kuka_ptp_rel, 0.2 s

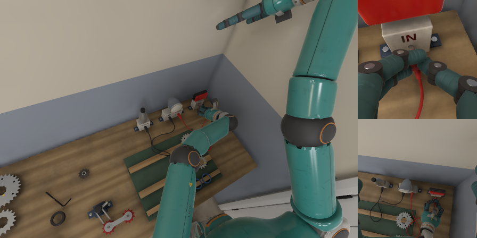R joints 162 13 93 41 -73 -103 59, 646 -156 528, 60 29 -75, 36 -93 -8, 126, tips 0 -75 146, 12 74 147, -12 74 147. L joints 127 2 -100 52 -122 64 -3, 655 -200 43, 76 -2 -65, -10 -99 -8, 0, tips 0 8 145, 12 2 142, -12 -13 147. Torso joints 381. Camera 258 215 771, 43 -31 -85, -35 -92 16

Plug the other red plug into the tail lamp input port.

R: PTP_REL {A1 -0.06, A2 0.11, A3 0.03, A4 -0.25, A5 0.03, A6 0.08, A7 0.12}
L: PTP_REL {A1 -0.39, A2 -0.42, A3 0.07, A4 -1.88, A5 0.26, A6 -0.79, A7 -1.31}
L: SET_thumb({thumb_x 0.0, thumb_y -5.3, thumb_z -3.1})
L: SET_index({index_x 0.0, index_y 3.9, index_z -2.7})
L: SET_middle({middle_x 0.0, middle_y 3.1, middle_z -2.2})
